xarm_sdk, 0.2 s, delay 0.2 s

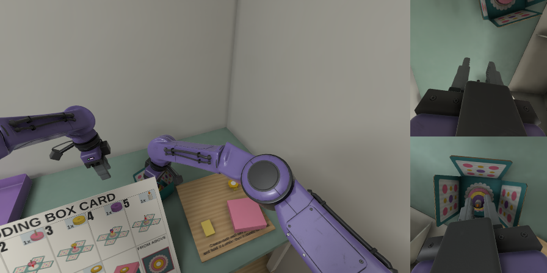R 628 109 66, 19 28 -94, 83 -56 0, 22. L 629 266 148, 2 -6 -100, -97 -24 0, 35. Base. Camera 137 -13 640, 79 -12 -61, -15 -99 0
right.set_servo_cartesian([627.8, 109.3, 65.8, 180.0, -20.0, 55.7])
right.set_gripper_position(203)
left.set_servo_cartesian([629.4, 265.7, 147.9, -179.8, -3.7, -76.2])
left.set_gripper_position(312)
base.move(0.0, 0.0, 0.0)

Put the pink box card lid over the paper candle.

right.set_servo_cartesian([627.0, 109.8, 122.6, 179.9, -20.0, 55.8])
left.set_servo_cartesian([629.1, 265.6, 148.2, -179.8, -3.7, -76.2])
